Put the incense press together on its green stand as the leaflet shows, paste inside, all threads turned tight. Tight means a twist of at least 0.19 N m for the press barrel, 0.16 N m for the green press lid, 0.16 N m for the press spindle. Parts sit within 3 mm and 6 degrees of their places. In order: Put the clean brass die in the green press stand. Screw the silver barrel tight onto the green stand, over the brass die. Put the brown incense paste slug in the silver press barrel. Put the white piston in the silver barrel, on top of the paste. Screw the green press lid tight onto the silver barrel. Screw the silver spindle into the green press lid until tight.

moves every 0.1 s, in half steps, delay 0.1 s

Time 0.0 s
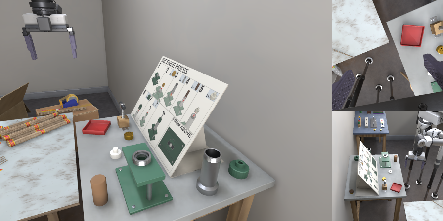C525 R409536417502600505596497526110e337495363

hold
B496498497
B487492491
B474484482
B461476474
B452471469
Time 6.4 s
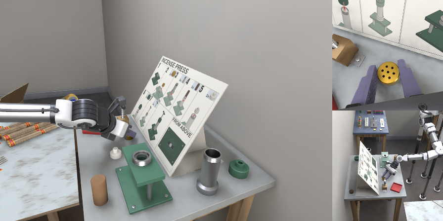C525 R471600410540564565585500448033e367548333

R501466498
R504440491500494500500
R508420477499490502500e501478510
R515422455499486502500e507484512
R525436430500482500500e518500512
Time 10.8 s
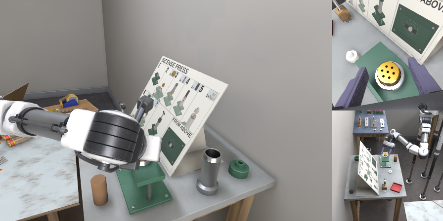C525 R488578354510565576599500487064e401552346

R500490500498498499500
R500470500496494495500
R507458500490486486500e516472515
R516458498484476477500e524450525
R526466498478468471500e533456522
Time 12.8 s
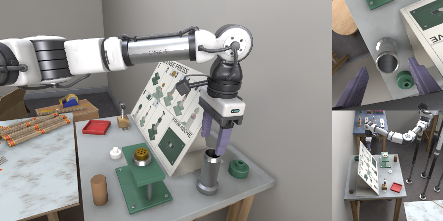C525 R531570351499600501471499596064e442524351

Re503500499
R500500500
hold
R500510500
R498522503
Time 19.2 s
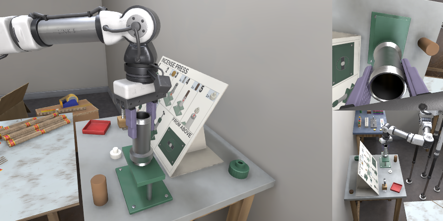C525 R488565352500600500431500428044e398517353

hold
hold
R499504502500546500500
R499504502500592500500e503502499
R499504502500614500500
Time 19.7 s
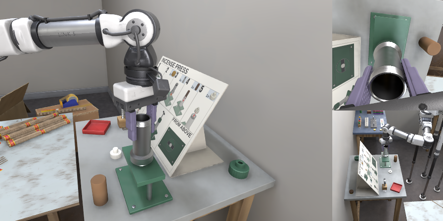C525 R488566352500600500423500437044e398518353

R499504502500616500500e500498500
R499504502500614500500
R499504502500614500500e496502499
R499504502500616500500
R499504502500616500500e496502499
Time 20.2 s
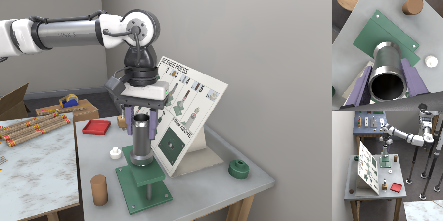C525 R488566352500600500406500535044e398518353

R499502502498614499500
R499502502498614499500e496502499
R499502502498616499500
R499502502498616499500e496500499
R499502502498614499500
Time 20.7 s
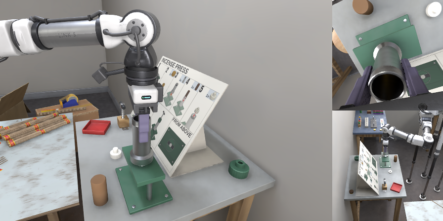C525 R488566352500600500484500599044e398518353

R499502502498614499500e496502499
R499502502498614499500
R499502502498616499500e496502499
R499502502498616499500
R499502502498614499500e496500499
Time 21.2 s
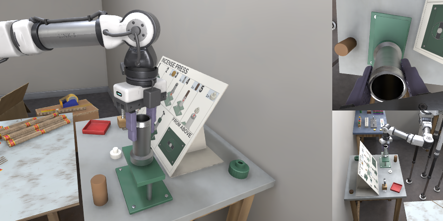C525 R488566352500600501577500564044e398518353

R499502502498614499500
R499502502500614500500e503502499
R499502502500616500500
R499502502498616499500e496498499
R499502502498614499500
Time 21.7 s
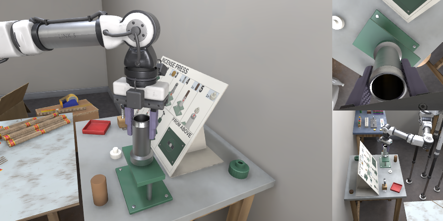C525 R488566352500600500594500465044e398518353

R499502502498606499500
R499502502500568500500e500498500
R499502502500526500500
hold
hold
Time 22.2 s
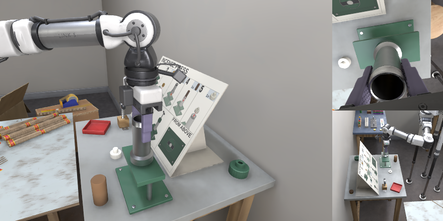C525 R488566352500600500547500412044e398518353

R500498500500500500500
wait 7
R500496500500500500510
R500500500500500500509
hold
hold
hold
hold
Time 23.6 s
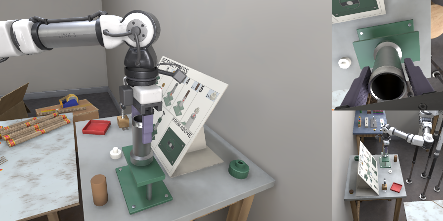C525 R488566352500600500547500412053e398518353

hold
R500502500500470500500
R499504502500426500500
R499504502500396500500e496500499
R499502502500386500500
R500500500499384502500e497496501
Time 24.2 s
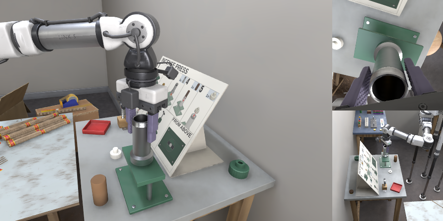C525 R488567352500600500586500449053e398519353

R500500500499384502500
R500500500500386500500e500494500
R500500500500386500500
R500500500500386500500
R500500500500384500500e503500499
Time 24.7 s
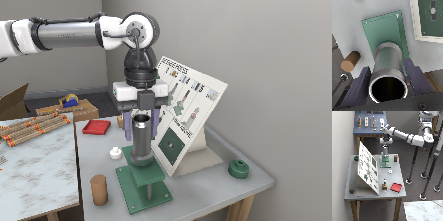C525 R487567352500600500587500549053e398518353

R500500500499384502500
R500500500499386502500e504494501
R500502500502386501500
R500500500502384501500e500496500
R500498500500384500500
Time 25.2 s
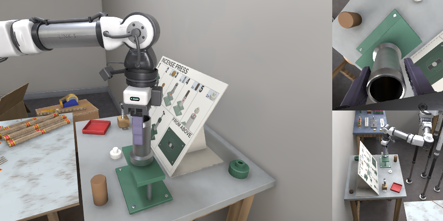C525 R488567352500600500501500600053e398518353

R500500500500386500500e500496500
R500500500500386500500
R500500500500386500500e500494500
R500500500500384500500
R500500500499384502500e497496501
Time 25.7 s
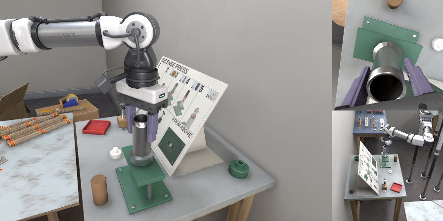C525 R488567352500600500414500551053e398517353

R500500500499386502500
R500500500500386500500
R500500500500384500500e496496499
R500500500500386500500
R500500500500414500500
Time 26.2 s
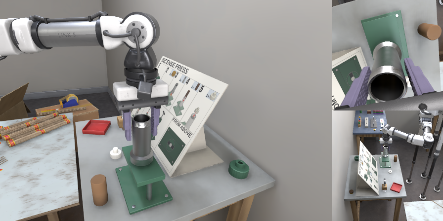C525 R488567352500600500413500450053e398517353

R500500500500458500500
R500500500
hold
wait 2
R500500500500500500460
R500500500500500500460
